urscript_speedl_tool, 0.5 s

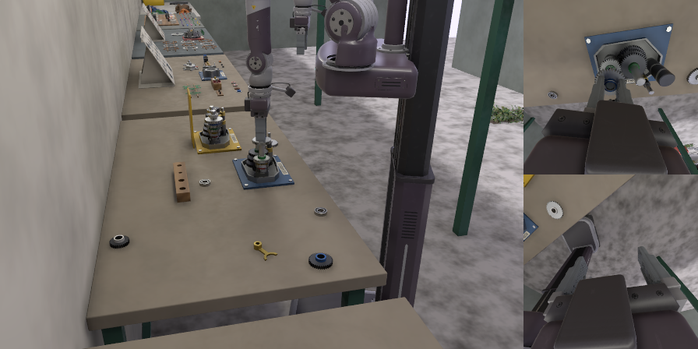R 148 337 1836, 0 100 0, 18 0 98, 94. L -8 501 1343, 1 100 -1, 10 1 99, 24. Base. Camera 648, -1 43 90, 100 1 0

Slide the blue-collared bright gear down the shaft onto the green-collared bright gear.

speedl(in_tool([0.000, 0.000, 0.000, 0.00, 0.00, 0.00]), a=5) # right
rq_move(0) # right
speedl(in_tool([0.000, 0.001, 0.028, 0.00, 0.00, 0.00]), a=5) # left
rq_move(255) # left
set_base([0.000, 0.000, 0.000])
